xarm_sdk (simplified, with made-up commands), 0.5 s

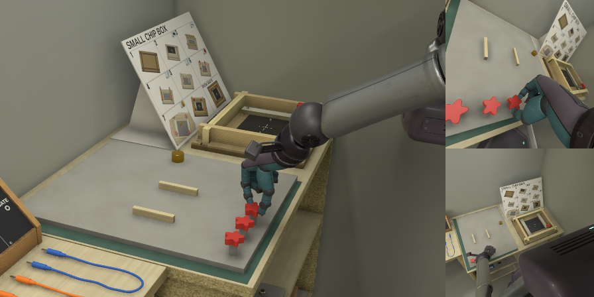R 393 238 55, 0 0 -100, 81 -59 0, 10, tips 15 29 124, 15 64 125, 7 44 72, -10 40 64, -21 39 58. Base. Camera 134 1230 630, 29 -86 -41, -94 -34 4
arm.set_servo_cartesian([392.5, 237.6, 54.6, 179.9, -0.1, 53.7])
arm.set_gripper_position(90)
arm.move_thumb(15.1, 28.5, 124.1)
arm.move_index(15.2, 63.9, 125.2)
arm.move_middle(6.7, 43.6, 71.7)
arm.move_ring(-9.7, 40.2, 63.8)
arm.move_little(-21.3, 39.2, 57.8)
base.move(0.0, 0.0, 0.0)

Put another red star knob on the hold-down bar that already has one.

arm.set_servo_cartesian([405.4, 201.6, 123.5, 179.8, -0.1, 54.2])
arm.set_gripper_position(0)
arm.move_thumb(15.3, 37.7, 122.0)
arm.move_index(16.2, 55.9, 123.2)
arm.move_middle(6.8, 43.7, 66.2)
arm.move_ring(-9.7, 40.1, 59.3)
arm.move_little(-20.7, 39.2, 54.3)
base.move(0.1, 0.0, 0.0)
